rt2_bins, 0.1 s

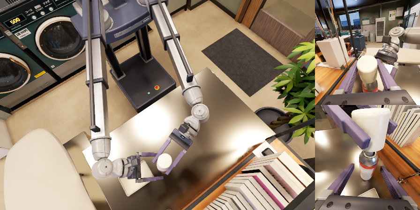R 888 -349 134, 39 68 -63, 87 -50 0, 80. L 902 -338 237, 26 -95 -19, -96 -26 0, 51. Camera 961 -337 909, -36 17 -92, 57 82 -7

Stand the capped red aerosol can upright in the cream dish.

0 130 132 128 128 128 126 128 128 128 128 128 128 128 120
